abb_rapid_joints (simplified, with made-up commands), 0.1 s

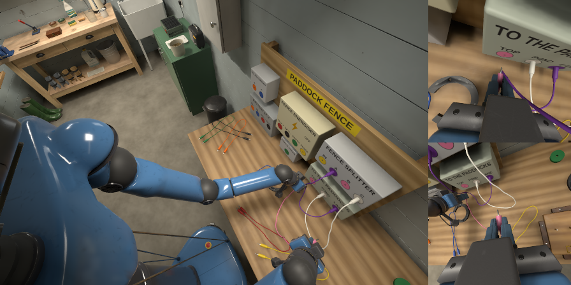R joints -8 0 129 4 -95 13, 502 -142 240, 54 14 -83, -1 -98 -18, 11. L joints -13 24 65 3 -59 14, 677 71 73, 49 -15 -86, -1 -99 17, 11. Torso joints 803. Base. Camera 277 -117 1024, 12 55 -83, 89 -42 -15
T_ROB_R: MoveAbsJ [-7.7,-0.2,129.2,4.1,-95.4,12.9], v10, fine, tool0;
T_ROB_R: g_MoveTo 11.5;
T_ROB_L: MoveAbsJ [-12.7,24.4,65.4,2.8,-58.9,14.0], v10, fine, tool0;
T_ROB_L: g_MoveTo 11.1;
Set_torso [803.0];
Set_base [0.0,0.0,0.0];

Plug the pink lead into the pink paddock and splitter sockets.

T_ROB_R: MoveAbsJ [-7.7,-0.3,129.3,4.1,-95.4,12.9], v10, fine, tool0;
T_ROB_R: g_MoveTo 0.0;
T_ROB_L: MoveAbsJ [-13.7,17.8,75.7,2.2,-62.6,15.3], v500, fine, tool0;
T_ROB_L: g_MoveTo 0.1;
